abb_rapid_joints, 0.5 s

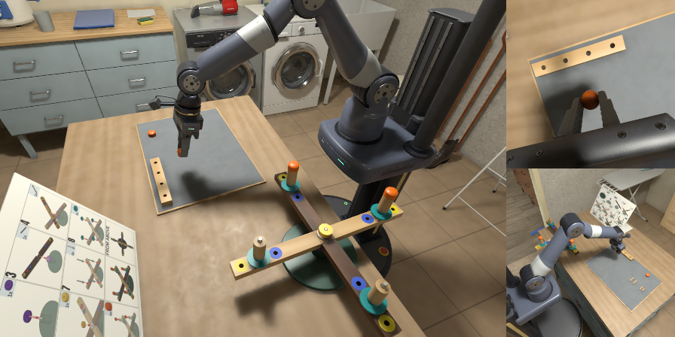R joints 6 50 67 3 49 -12, 657 -54 104, 24 1 -97, 7 -100 0, 27. Torso joints 533. Base. Camera 696 637 636, -26 -69 -67, -94 34 2
MoveAbsJ [6.0,50.4,66.9,3.0,49.0,-11.7], vmax, fine, tool0;
g_MoveTo 26.8;
Set_torso [533.0];
Set_base [0.0,0.0,0.0];

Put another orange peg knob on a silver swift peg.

MoveAbsJ [-6.4,41.1,78.7,-0.6,46.7,2.7], vmax, fine, tool0;
g_MoveTo 0.2;
